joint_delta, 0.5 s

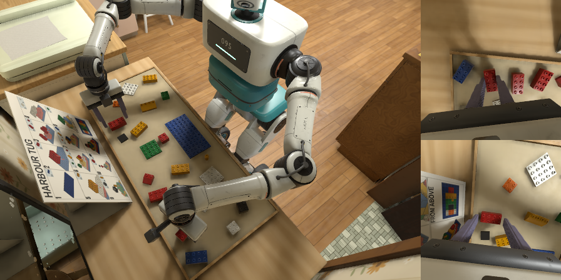R joints 99 32 -103 80 -81 83 -38, 541 -183 53, 0 0 -100, -100 9 0, 73. L joints 78 40 -70 67 -103 98 -146, 574 323 39, 0 0 -100, 17 -98 0, 31. Torso joints 265. Base. Camera 638 489 816, -36 -40 -84, -77 64 2

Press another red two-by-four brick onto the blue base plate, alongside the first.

L508508521635524553762471 B500500500
